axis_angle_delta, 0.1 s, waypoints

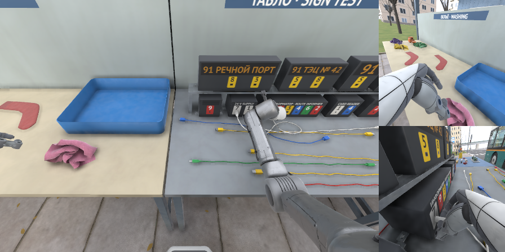R 784 -445 856, 63 -1 -78, -2 -100 0, 0, tips 18 39 121, 19 61 122, 7 48 68, -11 47 60. L 449 559 1043, 59 -27 -76, -42 -91 0, 15, tips 16 -29 122, 18 -73 124, 7 -47 80, -11 -43 72. Base. Head 0 46. Camera 130 2 1435, 70 0 -72, 0 -100 0

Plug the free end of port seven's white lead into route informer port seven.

right position: 0.8 0.2 0.0; rotation: -0.01 -0.60 0.80 0.3; thumb: 0.4 2.8 -1.4; index: 0.6 -2.6 -1.7; middle: 0.0 0.1 -0.1; ring: 0.0 0.0 0.0
left position: 0.2 0.0 -0.1; rotation: 0.31 0.95 -0.07 0.1; gripper: 1.4; thumb: 0.0 0.0 0.0; index: 0.0 0.0 0.0; middle: 0.0 0.0 0.0; ring: 0.0 -0.1 0.0
base: 0.0 0.0 0.1
head: -0.2 0.0
